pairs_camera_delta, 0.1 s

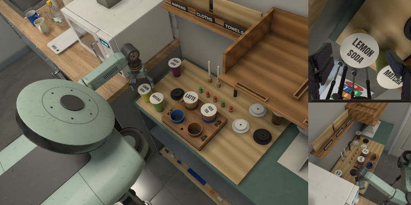R -59 -89 1328, 21 57 79, 97 -1 -25, 92. Base. Camera 1128, -21 -57 -79

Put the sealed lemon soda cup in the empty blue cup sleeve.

position x=+4 y=+14 z=+16
